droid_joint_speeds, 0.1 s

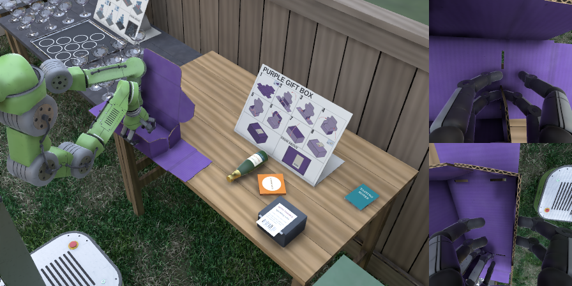R joints -20 -15 54 68 43 -120 -123, 491 -41 839, 17 10 -98, -98 -6 -18, 47, tips 18 -31 131, 18 32 131, -18 31 130, -18 -31 130. L joints -11 20 49 13 39 -118 -35, 539 114 794, -22 6 -97, -7 99 8, 26, tips 19 37 146, 18 -4 143, -18 -5 139, -18 9 140. Torso joints 708. Base. Camera -181 -1188 2033, 49 53 -69, 73 -68 0

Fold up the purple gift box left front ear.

[0.00, 0.00, 0.00, 0.00, 0.00, 0.00, 0.00, 0.64, 0.000, 0.000, 0.000, 0.000, 0.000, 0.000, 0.000, 0.000, 0.000, 0.000, 0.000, 0.000, 0.00, 0.00, 0.00, 0.00, 0.00, 0.00, 0.00, 0.99, 0.000, -0.054, -0.002, 0.000, 0.000, 0.000, 0.000, 0.000, 0.000, 0.000, 0.000, 0.000, 0.000, 0.000, 0.000, 0.00]
